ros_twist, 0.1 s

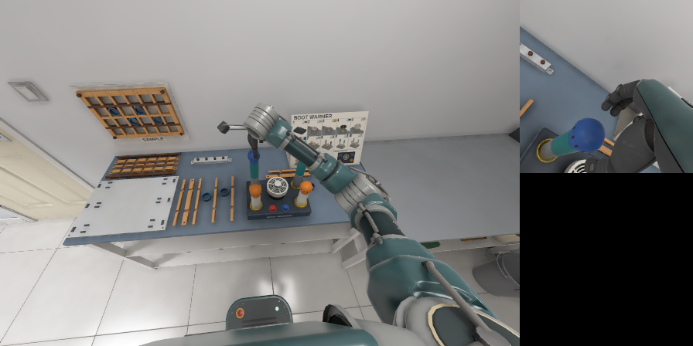R 612 -33 327, 0 0 -100, 100 0 0, 65, tips 15 7 124, 23 86 125, 6 87 125, -10 41 60, -22 40 55. Base. Camera 130 -9 787, 62 -6 -78, -9 -100 0

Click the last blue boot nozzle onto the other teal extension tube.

twist: {linear: {x: 0.008, y: -0.148, z: 0.015}, angular: {x: 0.00, y: 0.00, z: 0.00}}
gripper: {position: 0.065}
thumb: {thumb_x: 0.000, thumb_y: 0.000, thumb_z: 0.000}
index: {index_x: 0.000, index_y: 0.000, index_z: 0.000}
middle: {middle_x: 0.000, middle_y: 0.000, middle_z: 0.000}
ring: {ring_x: 0.000, ring_y: -0.011, ring_z: 0.019}
little: {little_x: 0.006, little_y: -0.007, little_z: 0.014}
cmd_vel: {linear: {x: 0.000, y: 0.000}, angular: {z: 0.00}}
